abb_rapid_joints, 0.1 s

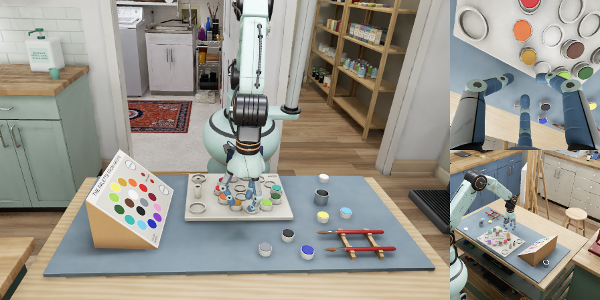R joints 7 32 96 1 45 -96, 514 -62 83, 1 0 -100, 2 100 0, 44, tips 0 -30 147, 26 14 146, -26 15 147. Torso joints 285. Base. Camera 1213 -171 591, -89 7 -45, 6 100 3
MoveAbsJ [6.6,31.7,95.5,0.8,45.1,-96.3], vmax, fine, tool0;
g_MoveTo 43.7;
Set_thumb [0.0,-30.2,146.7];
Set_index [25.8,14.5,146.4];
Set_middle [-25.7,14.9,146.6];
Set_torso [285.4];
Set_base [0.0,0.0,0.0];

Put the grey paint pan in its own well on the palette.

MoveAbsJ [4.5,36.9,84.3,0.4,51.1,-93.9], vmax, fine, tool0;
Set_thumb [0.0,-30.3,146.7];
Set_index [26.4,14.5,146.4];
Set_middle [-25.9,14.9,146.6];
Set_base [-0.1,-0.2,0.0];
